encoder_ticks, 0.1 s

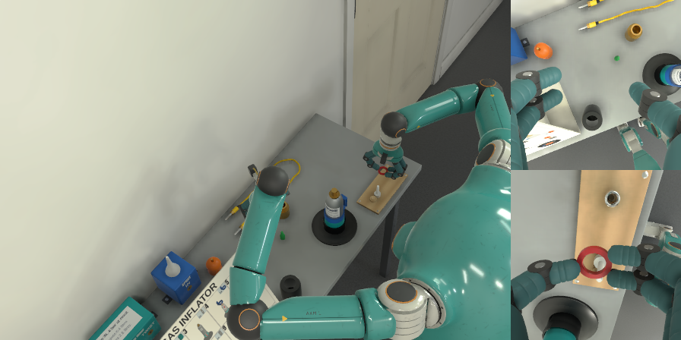R joints 51 71 -35 131 -108 95 54, 381 -257 87, 8 0 -100, -98 -19 -8, 22, tips 0 -22 130, 12 18 131, -12 17 131. L joints 96 68 -44 115 -91 95 -47, 499 162 323, 35 -16 -92, -42 -91 0, 62, tips 0 40 146, 12 -39 147, -12 -39 147. Torso joints 439. Base. Camera -132 773 1637, 44 -42 -80, -78 -61 -11
2631,2861,1644,3538,824,3127,2660,22,0,-22,130,12,18,131,-12,17,131,3137,2826,1549,3351,1011,3128,1512,62,0,40,146,12,-39,147,-12,-39,147,439,0,0,2048

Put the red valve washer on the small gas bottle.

2685,2899,1698,3597,886,3163,2662,7,0,-18,128,12,14,130,-12,14,130,3137,2826,1549,3351,1011,3128,1512,63,0,40,146,12,-40,147,-12,-40,147,440,0,0,2048
